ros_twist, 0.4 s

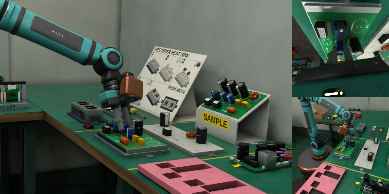R 498 -337 57, -4 -44 -90, 100 -9 0, 20. Camera -610 -1416 442, 73 66 -18, 67 -74 4

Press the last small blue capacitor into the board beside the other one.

twist: {linear: {x: -0.001, y: -0.004, z: -0.039}, angular: {x: 0.00, y: 0.00, z: 0.00}}
gripper: {position: 0.000}
